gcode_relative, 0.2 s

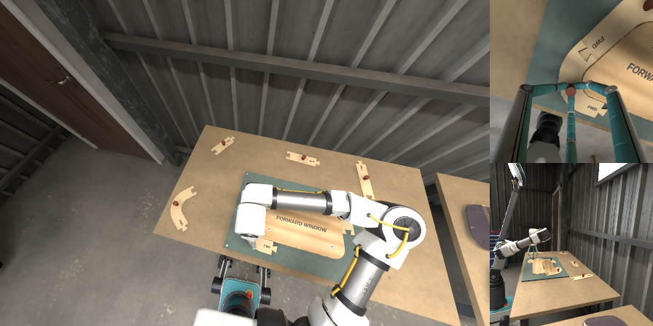R 379 -6 885, 1 -4 -100, -19 -98 4, 11, tips 0 -13 198, 9 5 198, -10 5 198. Base. Camera 302 7 1633, 47 8 -88, 17 -99 0

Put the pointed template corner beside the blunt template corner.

G91 G1 X0.0 Y0.0 Z-2.8 A0.0 B0.0 C0.0 S0.0
